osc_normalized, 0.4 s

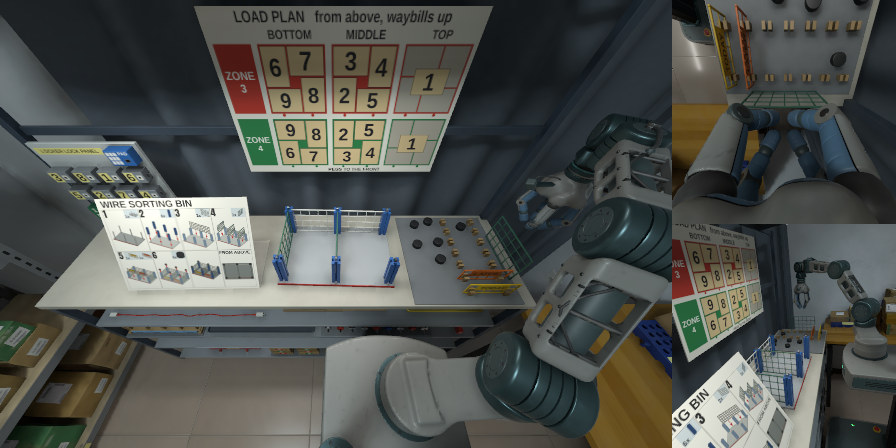R 462 -400 1063, 0 0 -100, 72 -69 0, 22, tips 0 -21 158, 20 0 157, 0 20 157, -20 0 157. Base. Camera 17 165 1553, 65 2 -76, 2 -100 0

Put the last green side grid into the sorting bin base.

[0.001, -0.001, -0.107, 0.000, -0.007, -0.021, 0.73, 0.000, 0.000, 0.000, 0.000, 0.000, 0.000, 0.000, 0.000, 0.000, 0.000, 0.000, 0.000, 0.000, 0.000, 0.000]
